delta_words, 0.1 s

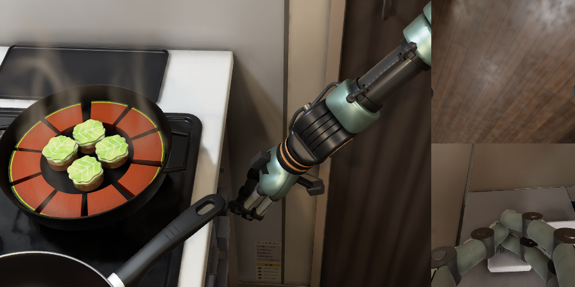R -19 947 691, -55 83 6, -11 0 -99, 0, tips 0 -4 145, 12 6 146, -12 5 146. L 388 1084 -16, -6 99 -12, 94 10 32, 126, tips 0 75 145, 12 -74 147, -12 -74 147. Base. Camera 1639, -5 75 66, 100 7 0

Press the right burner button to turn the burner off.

R down 1 tipaway 0t500502499m500496499 L left 1 tipaway 0 B500500500
